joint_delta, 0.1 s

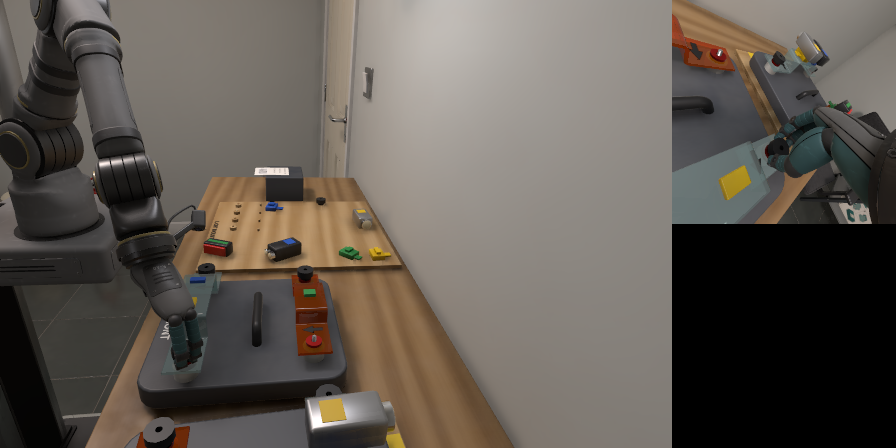R joints 23 27 -30 113 27 9 -9, 364 -372 73, 1 1 -100, 46 -89 -1, 18, tips 12 25 104, 20 56 105, 4 54 105. Torso joints 577. Base. Camera 484 -784 424, 14 91 -40, 99 -13 5

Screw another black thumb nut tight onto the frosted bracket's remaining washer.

R226658219457477614868485t505534483i497480492m501484493 B500500500
